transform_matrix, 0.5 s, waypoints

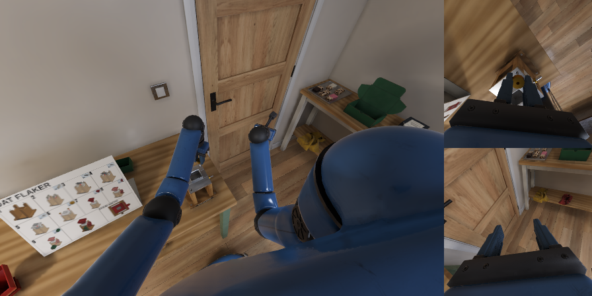R 528 -540 245, 44 -69 -57, -84 -54 0, 64. L 555 -167 201, 0 1 -100, -78 -63 0, 24. Base. Camera 97 -38 864, 55 -30 -78, -48 -88 0
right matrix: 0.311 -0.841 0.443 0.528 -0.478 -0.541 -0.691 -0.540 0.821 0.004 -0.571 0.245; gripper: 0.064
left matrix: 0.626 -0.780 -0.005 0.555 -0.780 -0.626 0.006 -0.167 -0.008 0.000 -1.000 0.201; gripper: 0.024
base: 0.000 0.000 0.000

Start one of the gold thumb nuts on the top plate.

right matrix: 0.311 -0.841 0.443 0.528 -0.478 -0.541 -0.692 -0.539 0.821 0.004 -0.570 0.246
left matrix: 0.625 -0.780 -0.003 0.555 -0.780 -0.625 0.004 -0.167 -0.005 -0.001 -1.000 0.193; gripper: 0.014
